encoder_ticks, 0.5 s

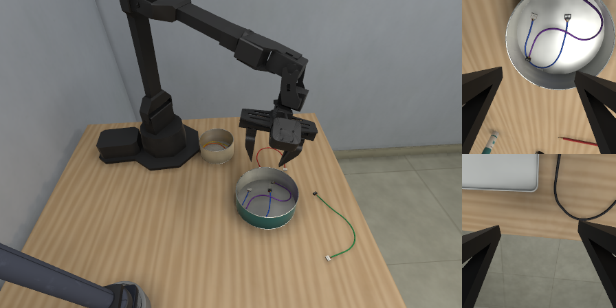R joints 2 -3 99 -3 86 -1, 395 -471 197, -3 -5 -100, -5 100 -5, 66. L joints 37 4 102 13 80 -70, 314 224 146, -20 -12 -97, 95 -25 -17, 62. Camera 193 -163 564, 8 70 -70, 99 -13 -2
2066,2011,3175,2014,3027,2036,66,2467,2091,3204,2194,2960,1255,62

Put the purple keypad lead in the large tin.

2066,2011,3175,2014,3027,2036,66,2508,2036,3175,2060,2983,1323,66
